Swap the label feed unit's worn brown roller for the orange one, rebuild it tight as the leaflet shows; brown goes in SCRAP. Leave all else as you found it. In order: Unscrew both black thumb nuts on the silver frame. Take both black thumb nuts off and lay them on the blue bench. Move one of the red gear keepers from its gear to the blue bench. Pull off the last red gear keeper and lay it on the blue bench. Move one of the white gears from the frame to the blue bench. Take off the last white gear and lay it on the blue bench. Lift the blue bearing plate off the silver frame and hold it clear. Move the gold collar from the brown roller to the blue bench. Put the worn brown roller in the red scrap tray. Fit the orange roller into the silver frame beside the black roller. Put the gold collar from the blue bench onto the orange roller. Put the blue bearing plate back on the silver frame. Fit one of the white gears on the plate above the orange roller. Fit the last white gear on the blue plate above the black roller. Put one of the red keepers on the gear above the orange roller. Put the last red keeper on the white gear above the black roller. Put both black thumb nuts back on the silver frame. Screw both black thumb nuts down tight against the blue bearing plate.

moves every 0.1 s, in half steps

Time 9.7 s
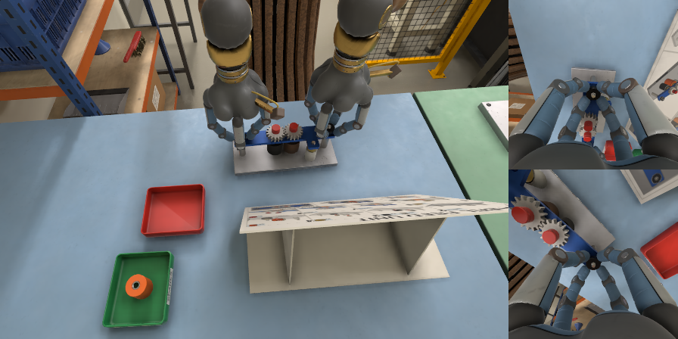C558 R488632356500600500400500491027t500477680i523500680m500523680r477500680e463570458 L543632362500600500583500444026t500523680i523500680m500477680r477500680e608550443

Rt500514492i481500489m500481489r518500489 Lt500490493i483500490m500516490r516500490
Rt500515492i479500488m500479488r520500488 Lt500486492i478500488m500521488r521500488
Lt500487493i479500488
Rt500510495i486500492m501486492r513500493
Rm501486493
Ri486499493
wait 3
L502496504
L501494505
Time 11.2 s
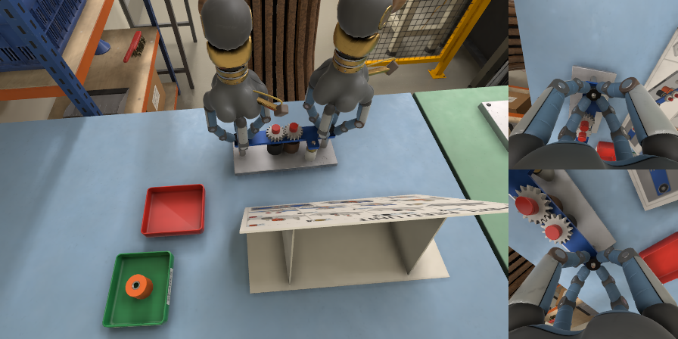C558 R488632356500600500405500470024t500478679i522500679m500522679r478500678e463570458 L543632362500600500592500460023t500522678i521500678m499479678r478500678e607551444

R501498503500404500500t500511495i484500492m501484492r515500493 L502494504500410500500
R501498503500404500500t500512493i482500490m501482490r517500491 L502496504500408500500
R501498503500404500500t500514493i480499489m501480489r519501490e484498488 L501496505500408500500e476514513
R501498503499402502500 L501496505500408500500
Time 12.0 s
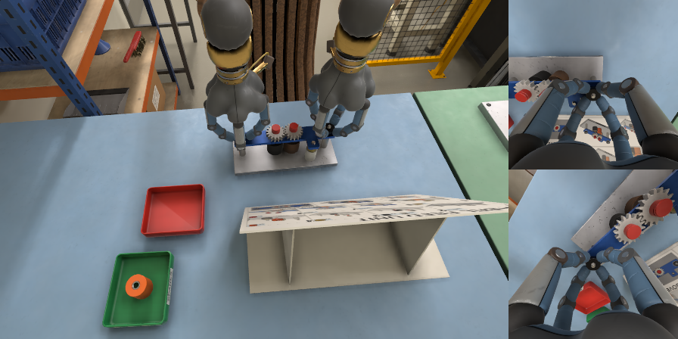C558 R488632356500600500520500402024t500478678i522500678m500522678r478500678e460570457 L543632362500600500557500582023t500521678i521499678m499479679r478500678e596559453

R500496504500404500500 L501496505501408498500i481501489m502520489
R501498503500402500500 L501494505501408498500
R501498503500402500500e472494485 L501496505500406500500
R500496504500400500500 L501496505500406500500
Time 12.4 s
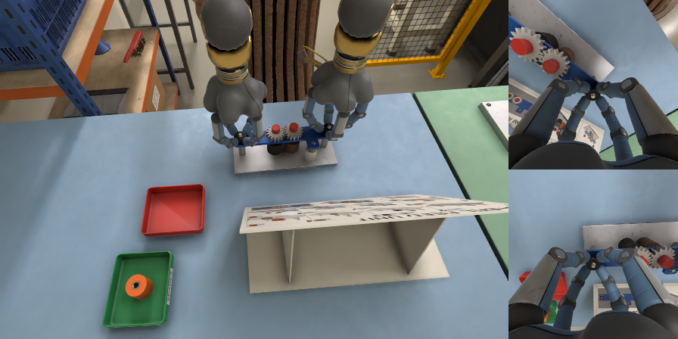C558 R488632356500600500581500442024t500478678i522500678m500522678r479500678e457569456 L543632362500600500491500600023t500521678i522500679m501479679r479499678e591560455

R500496504500400500500 L501496505500406500500e486502503
R501498503500398500500e458492480 L501496505500404500500
R500496504500396500500e447488475 L501494505500402500500i479501488m499520488r519502489
R500496504500396500500 L501496505500402500500
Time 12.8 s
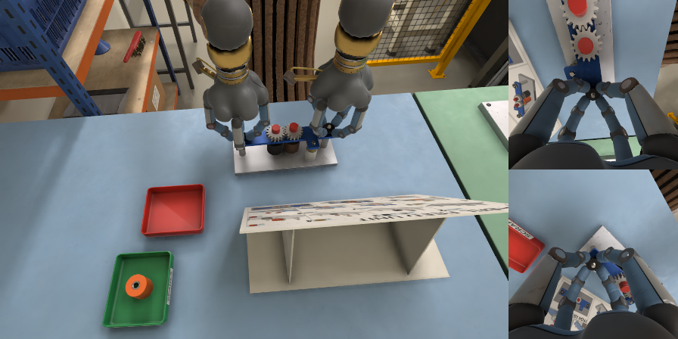C558 R488632356500600500599500516024t500478678i522500678m500522679r478500678e449568453 L543632362500600500427500568023t500522678i522500679m501479678r479499678e587561457

R500498504500396500500e428478464 L501496505500400500500
R500496504498394499500 L501494505500400500500
R500496504500394500500 L501494505500400500500
R500498504500394500500t500512494i483500491m501483490r517499491 L500494504500400500500t500489494i482499490m499516491r516501491
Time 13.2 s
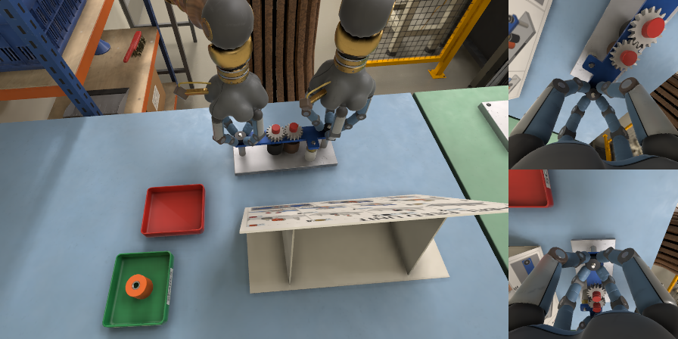C558 R488632356499600500557501582024t500478678i522500678m500522678r478500678e434563446 L543632362500600500400500500023t500522678i522501679m501479678r479500678e584562459

R500498504501394498500t500505498i493500497m501492497r507500497 L500496504500400500500t500495498i492500497m500507497r507500497
R500496504501396498500t500499500i501500500m500501500r500501500 L501494505500402500500t500501500i501500500m500499500r499500500
R501498503501428498500r499501500 L501496505501432498500t500501500
R501498503501470498500t500499499i502500500m501502500r499501499 L501496503499470497500t500501499i501500499m500498499r498500499
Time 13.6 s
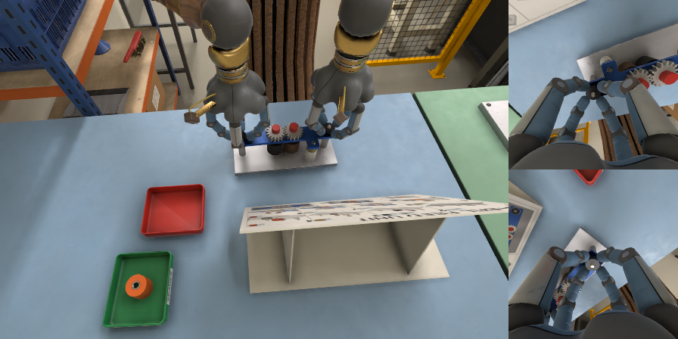C558 R488632356500600500498500600028t500476679i523500678m499523679r475500679e419553435 L543631363500600500417500445027t500524679i525501679m501477679r478500679e581563460

Rt500499499i503500500m501502500r499501499 Lt500501499i501499499r498500499
Rt500496499i505500500m500505500r497501499 L502498504t500504500i504499500m499495500r495500500
Rt500495500i505500500m500505500r496501500 Lt500505501i505499500m499494501r495500501
Rr496500500 Lt500503501m499495501r495500501
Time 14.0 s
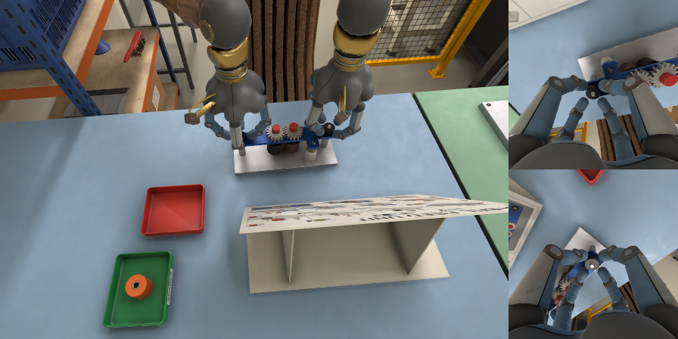C558 R488632357500600500498500600037t500471678i528500678m500528679r472501679e419553435 L543631363501600500417501444037t500528679i528500679m500472679r473500678e581563460

R503498502
R506498501 Li501500500
Li499500500
Rt500501500 Li499500500
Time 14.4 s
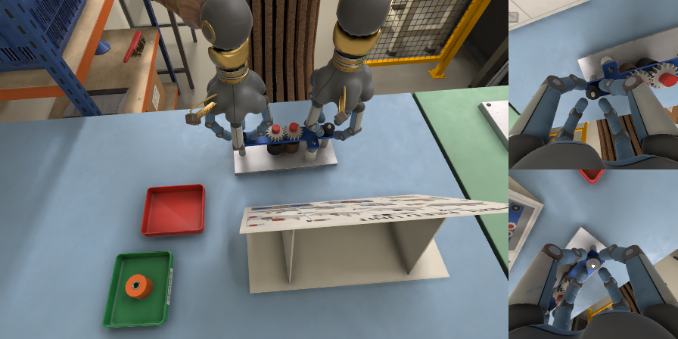C558 R488632356500600500498500600038t500471679i529500679m500529679r470500679e419553434 L543631363501600500417501444038t500529679i529500679m500471679r471500679e581563460

hold
hold
R501498503500542500500e532524521 L501498503500542500500e513496489
R501498503500584500500 L501498503500586500500
R502498504499600502500 L503498502502600501500
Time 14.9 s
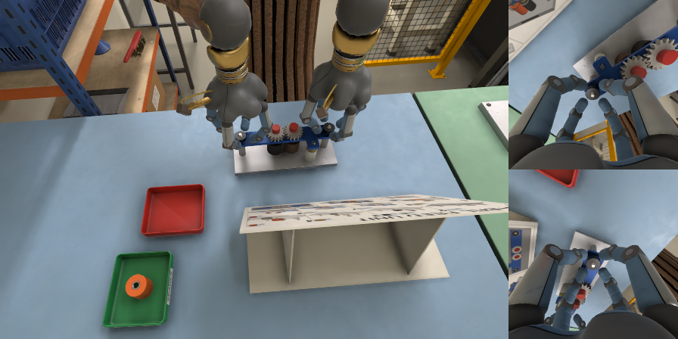C558 R488632356501600500537499593038t500471679i529500679m500529679r470500679e425558440 L543631363501600500402501482038t500529679i529500679m500471679r471500679e583563460

R501498503499602502500 L503498502502600501500
R501498503499602502500 L502498501500600500500
R501498503501600503500 L501498503500600500500
R502500504502600501500 L501498503502600501500
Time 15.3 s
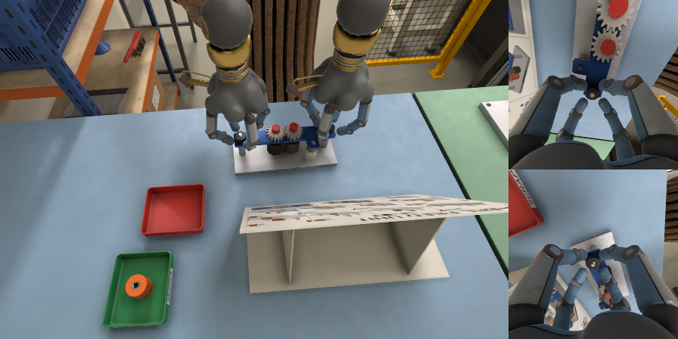C558 R488631356501600500591499541038t500471679i529500679m500529679r470500679e440565449 L543631363501600500416501555038t500529679i529500679m500471679r471500679e585562458

R501500503499602502500 L502498501502600501500
R501498503499602502500 L503500502500600500500e523492486
R502498504499600502500 L502500504500600500500
R501498503501598503500 L501498503500600500500
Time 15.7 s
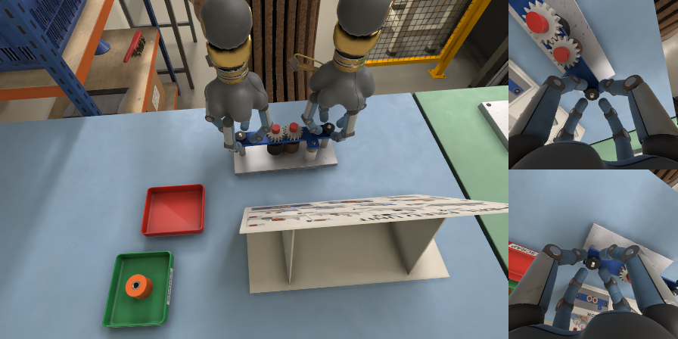C558 R488632356501600500597499475038t500471679i529500679m500529679r470500679e454569455 L543632363501600500468500595038t500529679i529500679m500471679r471500679e589561456

R501498503501598503500 L499498502502600501500
R501498503500600500500 L500498500502598501500
R501500503500600500500 L502498501500598500500e527488481
R501498503499598502500 L501498503500598500500
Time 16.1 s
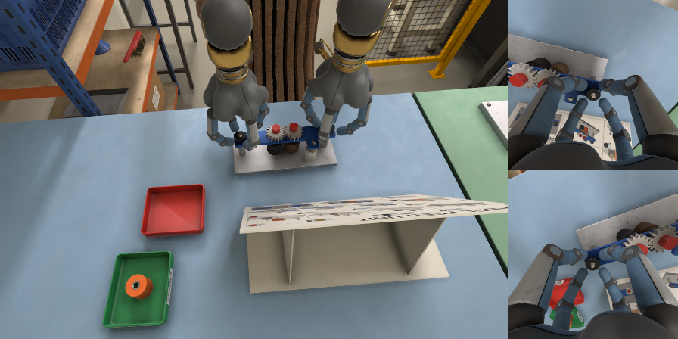C558 R488632356500600501545500411038t500471679i529500679m500529679r470500679e459570456 L543631362501600500551500586038t500529679i529500679m500471679r471500679e594559454

R501498503499596502500 L502498504502596501500
R501498503500596500500 L502498504502596501500
R501498503500596500500e497500493 L502498501500596500500
R501498503500596500500 L499498502500596500500
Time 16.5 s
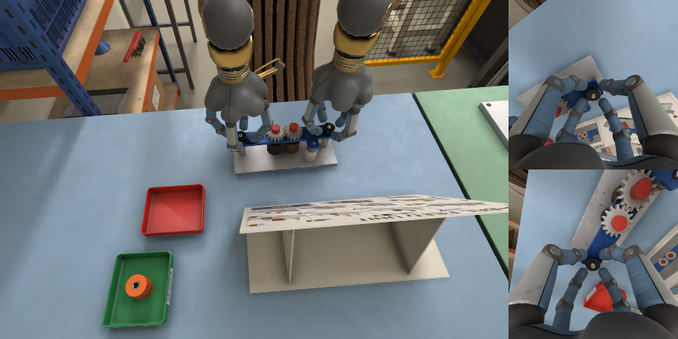C558 R488632356500600501474501404038t500471679i529500679m500529679r470500679e461570457 L543631362501600500595499530038t500529679i529500679m500471679r471500679e599557450

R501498503500596500500 L502498501500596500500e533478473
R501498503500594500500 L502498504502594501500
R501498503499594502500 L503498502502594501500
R501498503497596501500 L501498503500596500500
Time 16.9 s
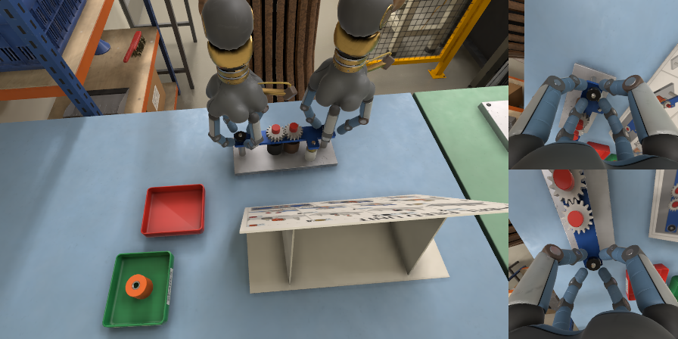C558 R488632356500600501416500445038t500471679i529500679m500529679r470500679e462570457 L543632362501600500591499459038t500529679i529500679m500471679r471500679e606553445

R501498503498596499500 L501498503500596500500
R501498503500596500500 L501498503502596501500
R501498503500596500500 L501498503502596501500e529464464
R502498501500596500500 L500498500501594503500
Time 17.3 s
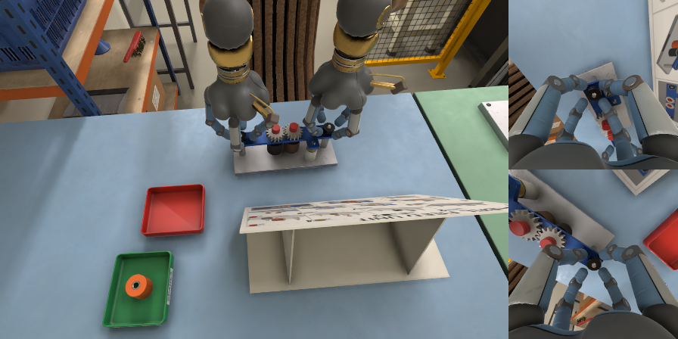C558 R488632356500600500401500516038t500471679i529500679m500529679r470500679e463570457 L543632363501600500540500408038t500529679i529500679m500471679r471500679e612546439

R501498503500596500500t500501500i499500500m500499500r501500500 L502498501499594502500t500498500i498500500m500502500r501500500
R501498503500594500500t500504500i496500500m500495500r504500500 L501498503500596500500t500494500i495500500m500505500r505500500
R501498503500594500500 L501498503500596500500i495500500m500505500
R501498503499578502500t500504500i496500500m500495500r504500500 L502496501502576501500t500494500i494500500m500506500r505500500
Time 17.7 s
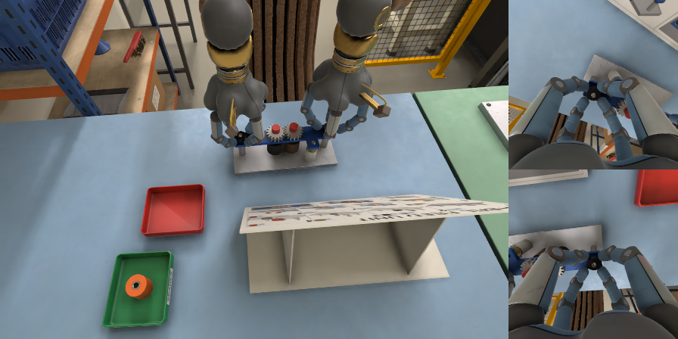C558 R488632356500600501435500576030t500475679i526500679m500525679r473500679e464570457 L543632362501600500470500404030t500524680i525500679m500475679r475500679e617539432

R501498503499540502500t500504500i495500500m500495500r505500500 L502498501502538501500t500499500i494500500m500506500r505500500
Rt500504500i495500500m500498500 L500498504i494500500m500506500r505500500
Rt500504500i501500500m500500499r505500500 Lt500496498i496500498m500504498r503500498
Rt500499500r505500500 Lt500489495i488500493m500510494r510500494
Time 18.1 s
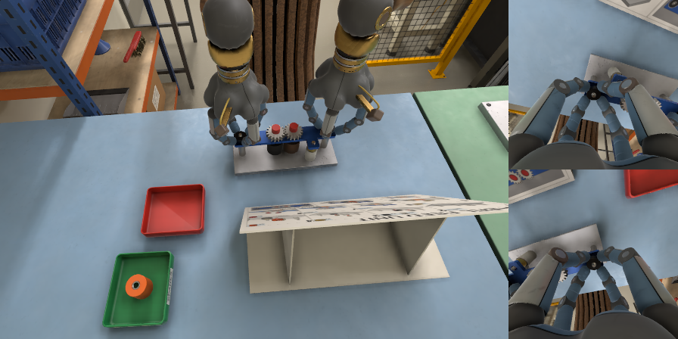C558 R488632356500600500444500583027t500478679i524500680m500524680r477500679e464570458 L543631362501600500461500408027t500524680i523501680m500478680r477500680e618537431

Rr502500500 Lt500484492i481499489m500517490r517500490
Rt500505497i490500496m500491496r506500496 Lt500483491i479499487m500520488r520500489
R498500503t500510496i485500494m500486494r511500493
Rt500508497i487500495m500488495r510500495
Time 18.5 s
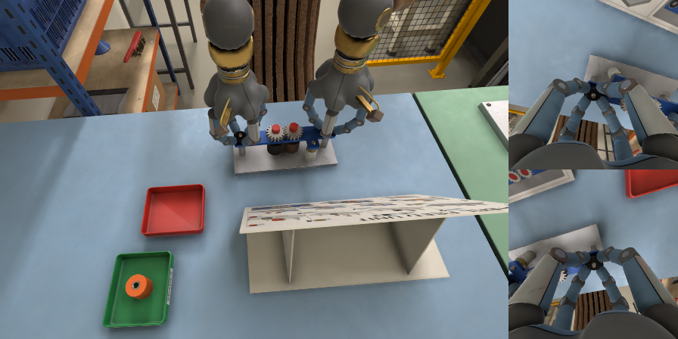C558 R488632356500600500443500582024t500479678i523500679m500523678r479500678e464570458 L543632362500600500461500408024t500522679i521500678m500479678r478500678e618537431

R498498503t500508496i487500494m500487494r512500494 Li480500489m500519489
Rt500510495i485501493m500485493r514500493
Ri484501492m500484493r515500492 L501496503500500500500
R498498503500496500500t500513493i481501490m501482490r518500490 L501496503500496500500
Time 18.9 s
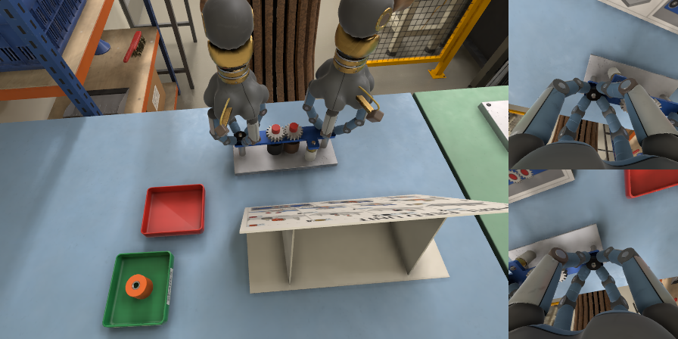C558 R488632356500600500443500582024t500479679i523500679m499522678r479500678e464570458 L543632362500600500461500408024t500522679i521500679m500479678r478501678e618537431

R498498503500464500500t500514492i479500489m501480489r520501489e489498491 L501496503500464500500
R501498503500426500500 L501496503500428500500
R500498504500408500500 L500496504500410500500
R500498504500404500500 L500496504498406499500i480502489m501519489
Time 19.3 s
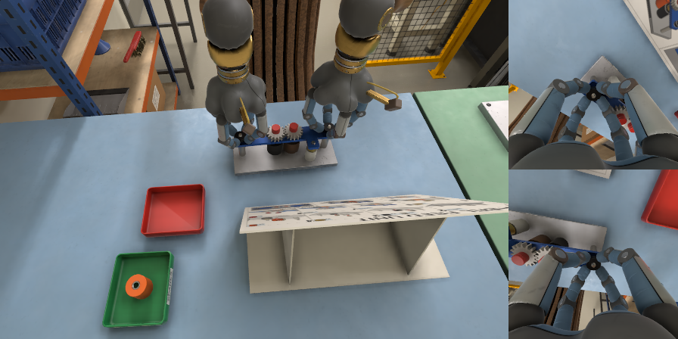C558 R488632356500600500409500541023t500479678i522500679m499522678r479499678e464570458 L543632362500600500514500401024t500522679i521500678m500479678r478500678e615542435

R501498503500404500500 L501496503498406499500
R501498503500404500500 L501496503500408500500e476524521
R499498502500404500500 L501496503500408500500
R499498502500404500500e486498489 L501496503500406500500
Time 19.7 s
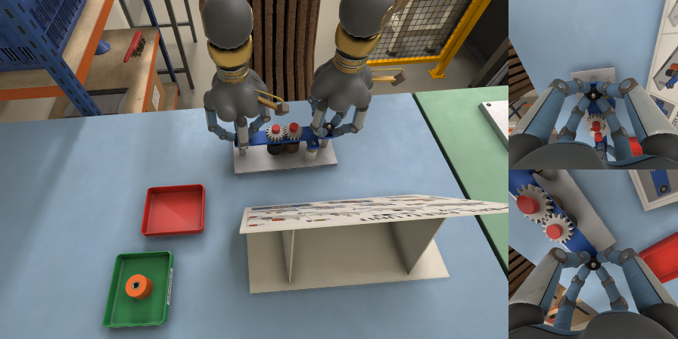C558 R488632356500600500405500469023t500479678i522500679m498522678r479499678e463570458 L543632362500600500575500434024t500522679i521500679m500479678r478500678e610549442

R501498503500404500500 L501496503498406499500
R501498503500404500500 L501496503499408497500
R501498503500404500500t499514493i480498489m503480489r519502489 L501496503501408498500
R501498503500404500500 L501496503500408500500
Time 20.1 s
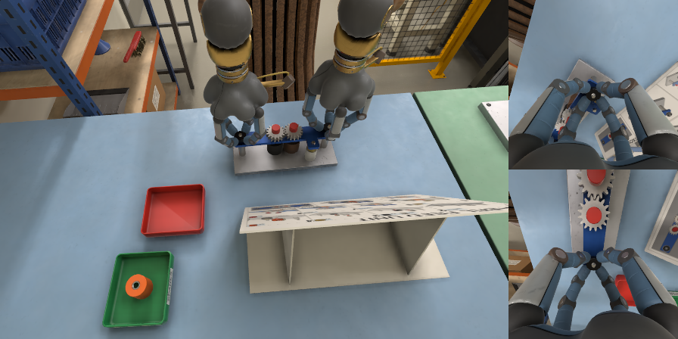C558 R488632356500600500450500414023t500479678i522500679m499522678r479499678e462570458 L543632362500600501600500499024t500522679i521500679m500479679r478500678e603554447

R501498503500404500500 L501496503498408499500
R501498503500404500500e480498486 L501496503498406499500e477512512
R502498504500404500500 L502496504500406500500
R502498504500404500500 L502496504500408500500
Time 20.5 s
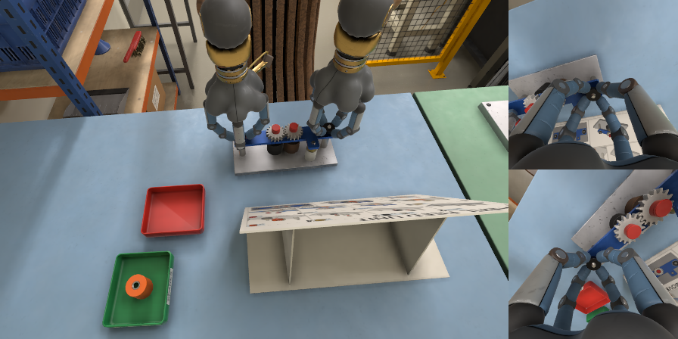C558 R488632356500600500520500402023t500479679i522500679m499522678r479500678e460570457 L543632362500600500576500564024t500522679i521500679m500478679r478499678e598558451

R502498504500404500500 L502496504498408499500
R502498504500406500500 L502496504498406499500
R502498504499406502500e476496486 L502496504500406500500
R502498504499402502500 L502496504500406500500
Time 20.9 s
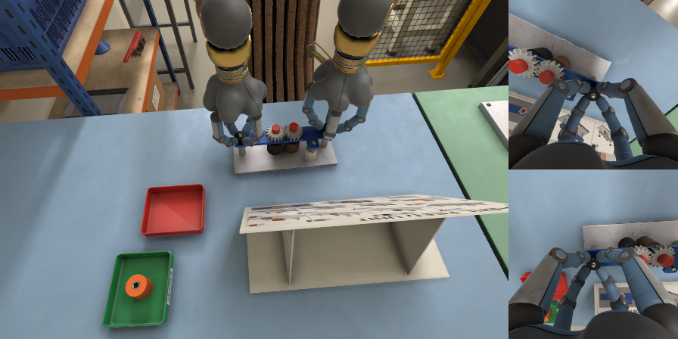C558 R488632356500600500580500440023t500479679i522500679m499522678r479500678e458570456 L543632362500600500516500599024t500521679i521500679m501478679r478499678e592560455

R501498505500400500500 L502496504500406500500
R501498505500400500500 L502496504498402499500e486502503
R501498505500398500500t499514492i480498489r519503489e460492481 L502496504498400499500
R501498505500396500500 L502496504500400500500
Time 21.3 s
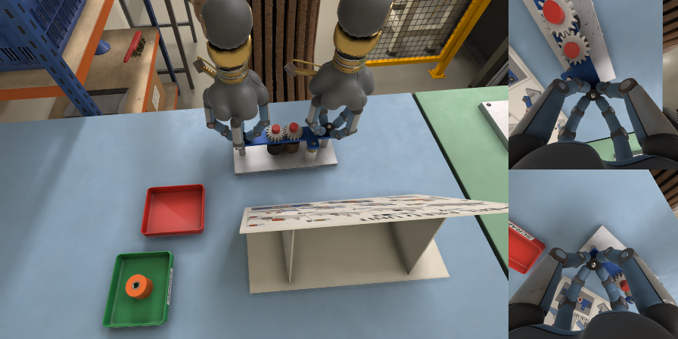C558 R488632356500600500599500513023t500479678i522500679m499522678r479500678e453569455 L543632362500600500444500583024t500521679i522500679m501478679r478499678e589561457

R501498505500396500500 L502496504500398500500
R501498505500396500500e432480466 L502496504500398500500
R501498505500398500500t499514492r519502490 L502496504498400499500t500485492i479501488m499520489r518502490
R501498505500398500500t499513493i482499490m502482490r517502491 L502496504498402499500t500487493i481501489m499518490r516502491
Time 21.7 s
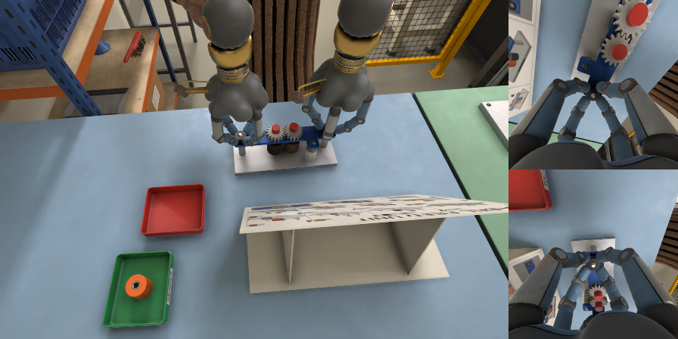C558 R488632356499600500561501579023t500479678i522499679m499522678r479500678e439565449 L543632362500600500402500521024t500522679i522500679m500479678r478500678e585562458

R501498505501400498500t499506497i492499496m501492496r508501496 L502496504500404500500t500494497i491500495m500508496r508500496
R500498504501400498500t500500499i500501500m500501500r500501500 L502496504500404500500t500500499i501500500m501500500r500499500
R500498504501420498500t500499500i501500500r499501500 L502496504500422500500t500501500m501499500r499499500
R500498504501460498500t500499500i502500500m501502500r499501500 L501498503498460499500t500501500i501500500m500498500r499500500
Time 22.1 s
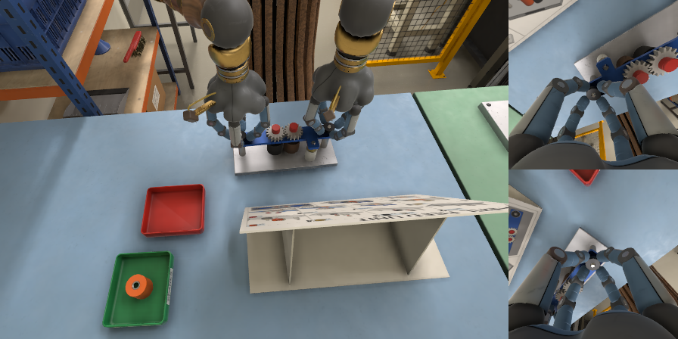C558 R488632356500600500501500600027t500476679i523500679m499523678r477499679e424557439 L543631362500600500408500460028t500524680i524501679m502477679r476499679e582563460

Rt500499500i503499500m501502500r499501499 L501498503t500501500i501499500m499498500r498500500
R502498504500500500500t500497499i504500500m500504500r497501499 Lt500503499i503499499m499496499r496500499
Rt500495499i505500500m500505500r495501499 Lt500505499i506499499m499494500r494500500
R502498501t500495499r495501500 Lm499495500r496500500
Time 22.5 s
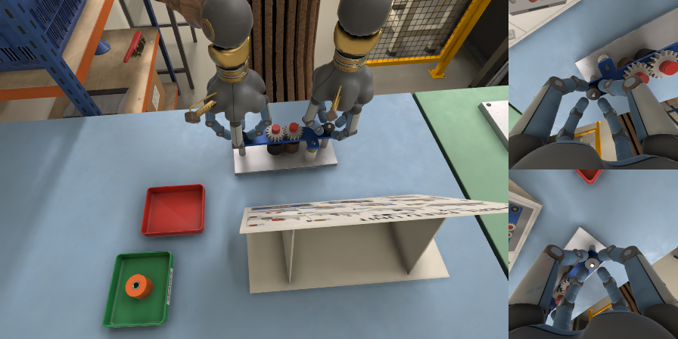C558 R488632357500600500499500600033t500473678i527499679m499526678r474500678e423556438 L543631362501600500409500459034t500527679i526500678m501474678r473499678e581563460

Rt500497500 Lt500502500i503500500
hold
R501498503500502500500i501501500m501501500 L501498503500502500500r500501500
R502498504500534500500e529518517 L502498504500534500500
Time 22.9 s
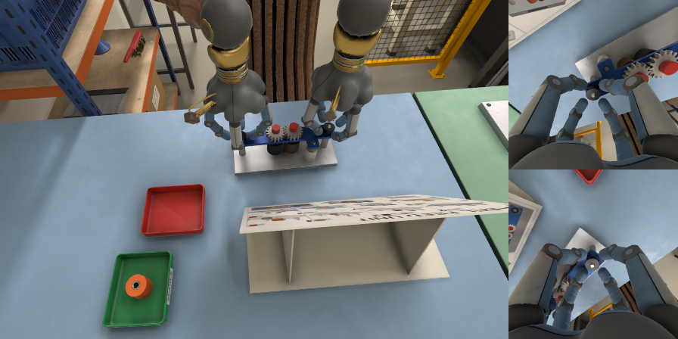C558 R488632356500600500503500600039t500470678i529500679m500529678r470501679e423556438 L543631362501600500407501462039t500529679i529500678m500471679r471500678e581563460

R503498502500574500500 L502498504500574500500
R503498502500596500500r500499500 L502498504500596500500e520494486
R501498503499602502500 L502498501502600501500
R501498503499602502500 L502500501502600501500
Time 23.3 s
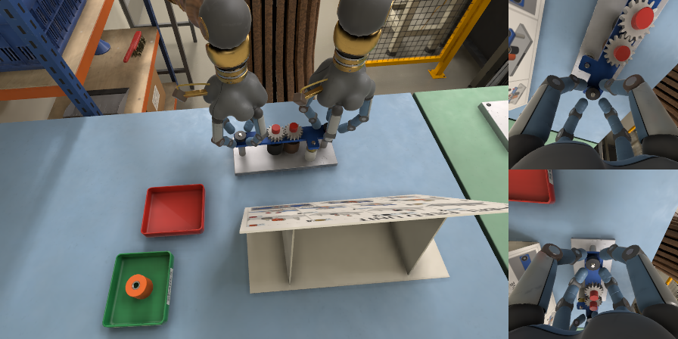C558 R488631356501600500568499574039t500470678i530500679m500529678r470500679e437564447 L543631362501600500405500532039t500529679i529500678m500471679r471500678e585562458

R502498504499600502500 L502498501500600500500
R501498503499600502500 L501498503500600500500
R501498503501602503500 L501498503500600500500
R502500504501600503500 L501500503502600501500
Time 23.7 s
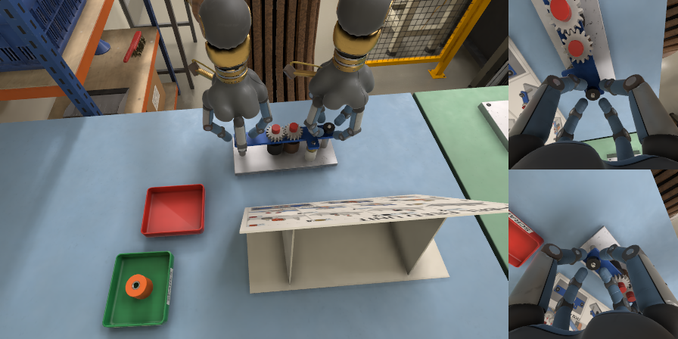C558 R488631356501600501600499506039t500470678i530500679m500529678r470500679e451568454 L543631362501600500454501589039t500529679i529500678m500471679r471500678e588561457

R502500504499600502500 L502498501502600501500e525490482
R501498503499600502500 L503498502500600500500
R501498503499598502500 L502498504500600500500
R501498503500596500500 L501498503500598500500
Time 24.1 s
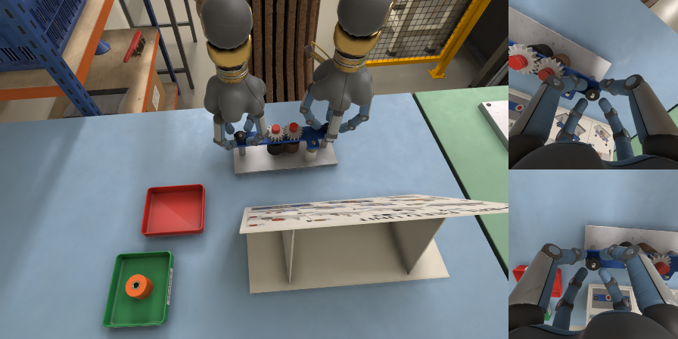C558 R488632356500600500577500436039t500470678i530500679m500529678r470500679e458570456 L543631363501600500528500596039t500529679i529500678m500471679r471500678e592560455

R502498504500596500500 L499498502500596500500
R501498503500596500500 L502498501502594501500e528484477
R502498501500596500500 L501500503502594501500
R502498501500596500500 L503498502500596500500
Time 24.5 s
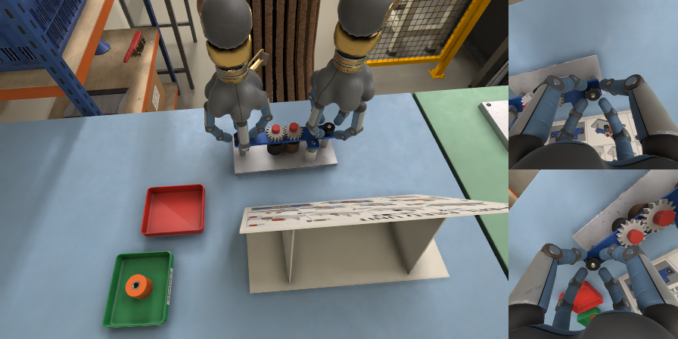C558 R488632356500600500514500401039t500470678i530500679m500529678r470500679e461570457 L543632362500600500585500553039t500529679i529500678m500471679r471500678e597558452

R501498503500596500500 L501498503500596500500
R501498503500596500500e496498495 L502498501500596500500e531480472
R501498503500596500500 L500498504502596501500
R499498502500596500500 L501498503502594501500
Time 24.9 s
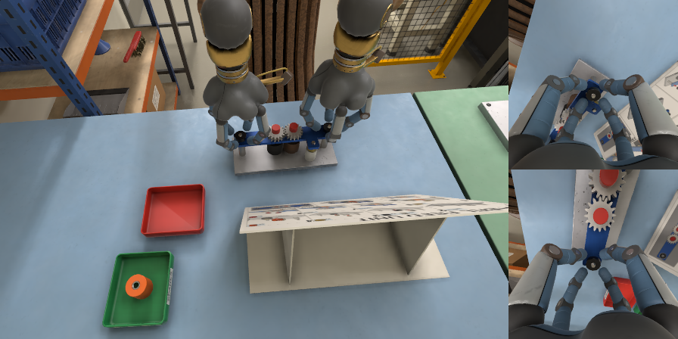C558 R488632356500600500444501417039t500470678i530500679m500529678r470500679e461570457 L543632363500600500598500482039t500529679i529500678m500471679r471500678e604554447

R501498503500594500500 L501498503500594500500
R501498503499594502500 L502498504500596500500
R502498504499596502500 L501498503502596501500e532468466
R501498503500596500500 L502498501502596501500
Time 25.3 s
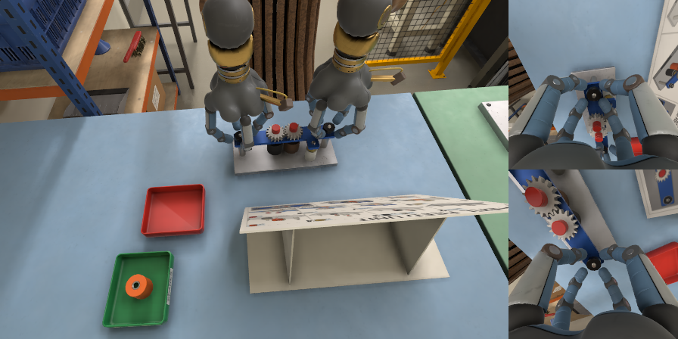C558 R488631357500600500403500475039t500470678i530500679m500529678r470500679e463570457 L543632363501600500561500421039t500529679i529500678m500471679r471500678e610549442

R499498502500596500500 L502498501500596500500
R502498501498596499500 L501498503499596502500
R501498503498596499500 L501498503501594503500
R501498503500596500500t500504500i495500500m500496500r504500500 L501496503502594501500t500495500i496500500m500504500r504500500
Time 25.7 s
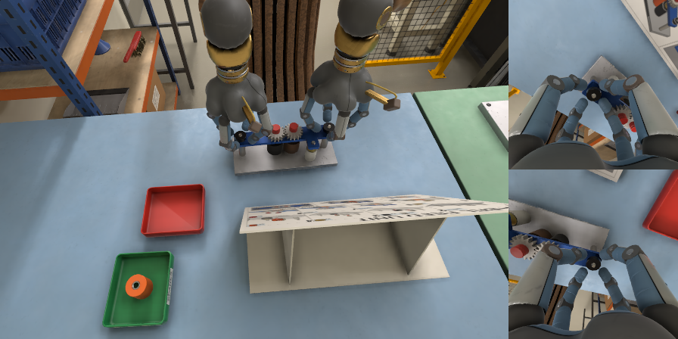C558 R488631356500600500412500547039t500470678i529500679m500529678r471500679e464570458 L543632363500600500493500400039t500529679i529500678m500471679r471500678e616542435

R501498503500596500500 L501496503500596500500
R501498503500586500500t500504500i495500500r505500500 L501498503500586500500t500495500i496500500m500504500r504500500
R501498503500550500500t500504500i495500500m500496500r505500500 L501498503502550501500t500495500i496500500m500505500r504500500
Rt500504500i495500500m500496500r505500500 L499498502502516501500t500500499i496500500m500505500r504500500
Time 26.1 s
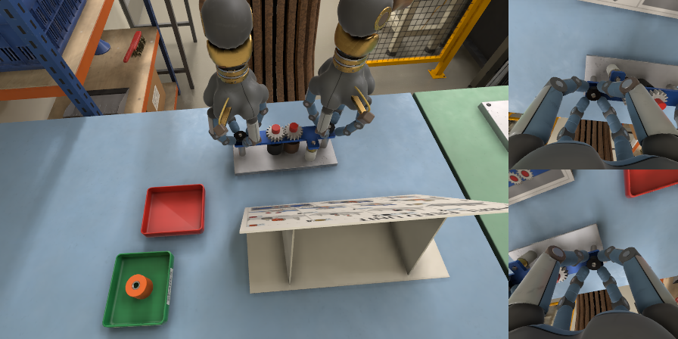C558 R488631356500600500445500583029t500476678i524500679m500524679r476500679e464570458 L543632362500600500446500416028t500524679i524500679m500476679r476500679e619536429

Rt500504500i500500499m500496500r505500500 Lt500501499i496500500m500505500r505500500
R501498503500500500500t500504500i501500499m500501500r505500500 Lt500498500i499500500m500501500r501500500
Rt500502499i493500497m500495498r505500498 Lt500492498i492500496m500508496r508500496
R501500503t500507496i485500494m500488494r511501494 Lt500487494i484500491m500516491r515499491
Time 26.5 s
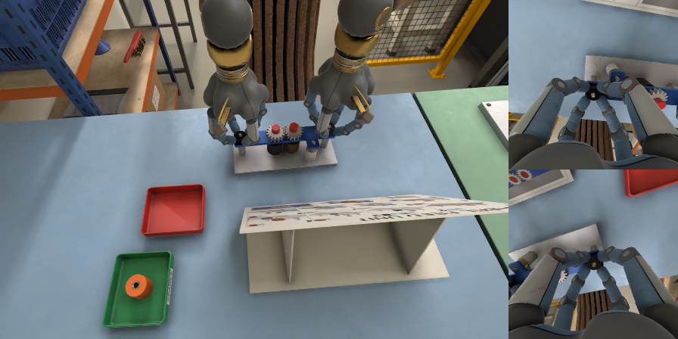C558 R488631356500600500445500584026t500478679i524500679m500523679r479500679e464570458 L543632362500600500446500416026t500523679i523500679m500478679r478500679e619536429

R501500503499490502500t500509495i482500492m500484492r514501492 L501500503500490500500t500484492i479500488m500520488r520499488
R501498503500454500500r514501492e488498493 L502498504500456500500i480500489
R501498503500420500500m500486493 L502496504500422500500r518500490
R501498503500406500500t500509495i483500491m500484492r515500491 L501496503500406500500i481498489r518501490
